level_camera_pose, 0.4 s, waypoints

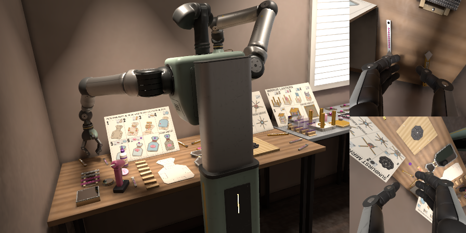R 261 152 1547, -1 100 -1, -31 -1 -95, 33, tips 0 -27 145, 23 25 147, 0 25 147, -23 25 147. L -555 534 1414, 0 100 0, -87 0 -49, 34, tips 0 27 144, 23 -25 147, 0 -25 147, -23 -25 147. Base. Camera 605, -2 25 97, 99 10 0
R565538637499600499469499405033t500500500i500500500m500500500r500500500 L361634604500600500413500451034t500500500i500500500m500500500r500500500 B500500500

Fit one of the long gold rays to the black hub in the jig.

R565538637499600499469499405034 L362635602501600501425501434034
